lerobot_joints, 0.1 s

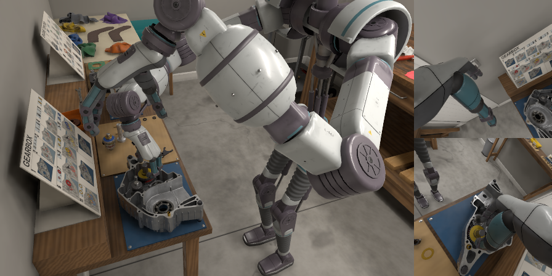R joints 71 21 -75 77 85 -80 -64, 670 22 120, 11 -24 -96, -41 87 -27, 50, tips 21 22 153, 30 93 154, 6 93 154. L joints 75 46 -36 101 54 -100 33, 729 302 521, 0 0 -100, -100 0 0, 119, tips 22 14 152, 30 -130 154, 6 -130 154. Torso joints 567. Base. Camera 773 870 895, -29 -74 -61, -94 35 3
{"right_j1.pos": 71.5, "right_j2.pos": 20.8, "right_j3.pos": -75.1, "right_j4.pos": 77.1, "right_j5.pos": 85.2, "right_j6.pos": -80.0, "right_j7.pos": -63.5, "right_grip.pos": 42, "right_thumb_x.pos": 21.2, "right_thumb_y.pos": 22.1, "right_thumb_z.pos": 153.4, "right_index_x.pos": 30.2, "right_index_y.pos": 93.0, "right_index_z.pos": 154.5, "right_middle_x.pos": 6.1, "right_middle_y.pos": 93.0, "right_middle_z.pos": 154.3, "left_j1.pos": 75.2, "left_j2.pos": 45.6, "left_j3.pos": -36.0, "left_j4.pos": 100.6, "left_j5.pos": 54.4, "left_j6.pos": -99.8, "left_j7.pos": 33.1, "left_grip.pos": 100, "left_thumb_x.pos": 21.5, "left_thumb_y.pos": 13.6, "left_thumb_z.pos": 151.9, "left_index_x.pos": 29.9, "left_index_y.pos": -129.6, "left_index_z.pos": 153.6, "left_middle_x.pos": 5.8, "left_middle_y.pos": -130.1, "left_middle_z.pos": 154.5, "t1.pos": 567.5, "forward.pos": 0.0, "left.pos": 0.0, "turn_left.pos": 0.0}

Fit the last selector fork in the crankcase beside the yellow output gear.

{"right_j1.pos": 72.9, "right_j2.pos": 21.2, "right_j3.pos": -74.0, "right_j4.pos": 78.5, "right_j5.pos": 86.0, "right_j6.pos": -82.1, "right_j7.pos": -62.2, "right_grip.pos": 42, "right_thumb_x.pos": 21.1, "right_thumb_y.pos": 23.0, "right_thumb_z.pos": 153.4, "right_index_x.pos": 30.2, "right_index_y.pos": 93.7, "right_index_z.pos": 154.5, "right_middle_x.pos": 6.1, "right_middle_y.pos": 93.5, "right_middle_z.pos": 154.2, "left_j1.pos": 75.2, "left_j2.pos": 45.5, "left_j3.pos": -36.1, "left_j4.pos": 100.4, "left_j5.pos": 54.4, "left_j6.pos": -99.8, "left_j7.pos": 33.0, "left_grip.pos": 100, "left_thumb_x.pos": 21.5, "left_thumb_y.pos": 13.6, "left_thumb_z.pos": 151.9, "left_index_x.pos": 29.9, "left_index_y.pos": -129.6, "left_index_z.pos": 153.6, "left_middle_x.pos": 5.8, "left_middle_y.pos": -130.1, "left_middle_z.pos": 154.5, "t1.pos": 567.4, "forward.pos": 0.1, "left.pos": -0.1, "turn_left.pos": 0.0}
